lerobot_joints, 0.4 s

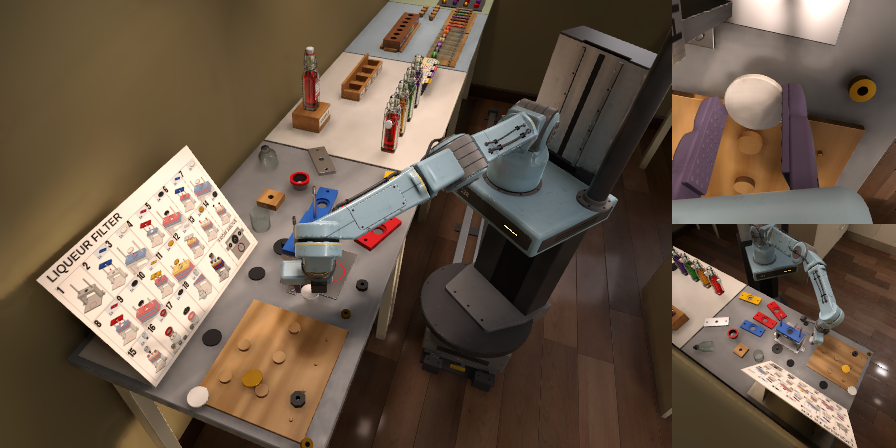R joints -21 73 -36 39 -5 96 -91, 744 92 914, -10 -20 -98, -89 46 0, 40. Torso joints 559. Base. Camera 1024 636 1689, -37 -62 -69, -87 50 1
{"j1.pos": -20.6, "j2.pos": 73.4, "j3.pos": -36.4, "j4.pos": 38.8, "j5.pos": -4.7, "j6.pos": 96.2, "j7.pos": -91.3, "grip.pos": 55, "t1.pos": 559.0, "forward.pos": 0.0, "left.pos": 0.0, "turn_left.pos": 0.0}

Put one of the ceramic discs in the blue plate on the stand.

{"j1.pos": -20.5, "j2.pos": 67.7, "j3.pos": -37.8, "j4.pos": 33.6, "j5.pos": -12.4, "j6.pos": 111.2, "j7.pos": -93.9, "grip.pos": 50, "t1.pos": 559.0, "forward.pos": -0.2, "left.pos": -0.1, "turn_left.pos": 0.0}
